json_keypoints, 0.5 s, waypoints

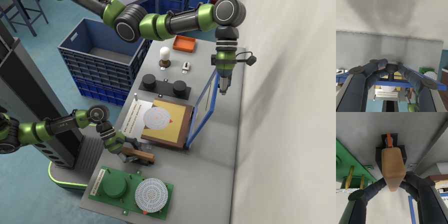R 462 -207 873, 69 -6 -72, 10 99 1, 15, tips 0 -15 144, 12 18 146, -12 17 147. L 767 -60 1193, 21 -3 -98, -15 -99 0, 18, tips 0 20 145, 12 -17 146, -12 -14 146. Base. Camera 611 -550 1761, -3 54 -84, 99 10 3
{"right": {"points": [379.2, -200.1, 959.2, 460.5, -225.0, 872.7, 464.0, -189.9, 873.1], "thumb": [0.0, -14.9, 143.9], "index": [11.5, 17.5, 146.1], "middle": [-11.5, 17.5, 146.6]}, "left": {"points": [742.2, -55.9, 1310.2, 764.5, -78.6, 1192.9, 770.0, -40.8, 1192.8], "thumb": [0.0, 19.7, 144.8], "index": [11.5, -17.4, 146.2], "middle": [-11.5, -13.8, 146.2]}, "base": [0.0, 0.0, 0.000]}

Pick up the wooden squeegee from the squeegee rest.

{"right": {"points": [379.0, -200.5, 986.0, 461.1, -217.9, 899.7, 463.1, -197.2, 899.9], "thumb": [0.0, 13.1, 128.8], "index": [11.5, -5.7, 135.5], "middle": [-11.5, -8.0, 134.6]}, "left": {"points": [707.5, -50.3, 1314.5, 736.2, -66.8, 1198.5, 739.6, -43.6, 1198.4], "thumb": [0.0, 8.7, 141.5], "index": [11.5, -8.7, 143.4], "middle": [-11.5, -5.4, 143.6]}, "base": [0.2, -0.1, 0.000]}
